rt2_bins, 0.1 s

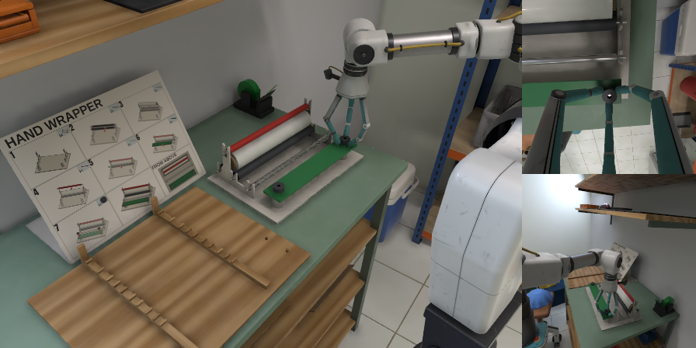R 533 -383 913, 0 1 -100, -48 -88 -1, 26, tips 0 -19 199, 17 10 199, -16 10 199. Base. Camera -79 510 1616, 57 -54 -62, -68 -73 1

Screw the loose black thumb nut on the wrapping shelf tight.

0 128 128 128 128 128 169 216 128 128 128 128 128 128 127 128 128 128 128 128
